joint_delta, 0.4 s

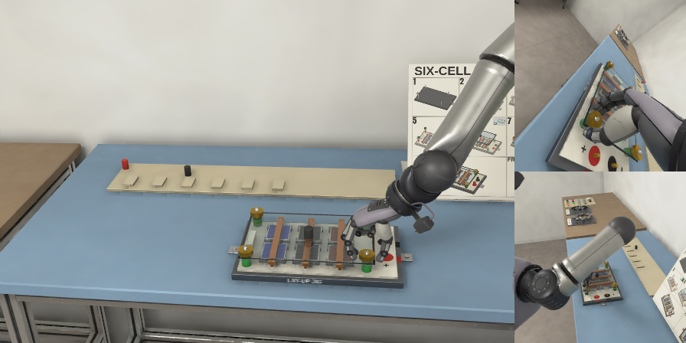R joints 126 31 34 132 33 36 -78, 418 -29 54, 3 1 -100, 87 49 3, 32, tips 12 17 104, 20 61 105, 5 62 105, -8 34 55. Torso joints 794. Base. Camera -166 706 694, 68 -58 -45, -66 -75 -5

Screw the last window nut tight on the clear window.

R519515465480465388429501t501500500i500500500m500500500r500500500 B500500500
